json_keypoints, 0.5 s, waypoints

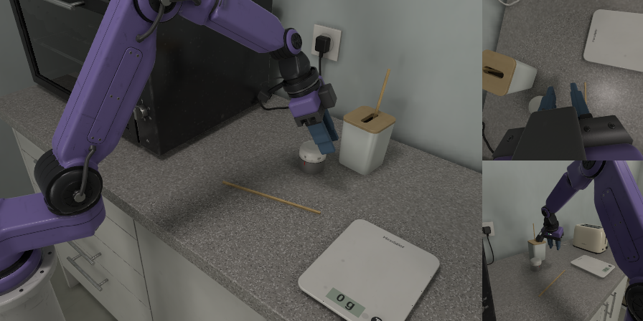R 563 -244 140, 24 -40 -89, -92 -39 -6, 31. Camera -85 -583 596, 61 54 -58, 66 -75 1
{"arm": {"points": [534.8, -195.5, 246.2, 586.5, -233.5, 141.7, 539.6, -253.7, 138.4]}}

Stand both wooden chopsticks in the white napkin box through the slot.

{"arm": {"points": [503.9, -247.6, 189.3, 528.5, -241.3, 69.3, 479.1, -254.8, 69.3]}}
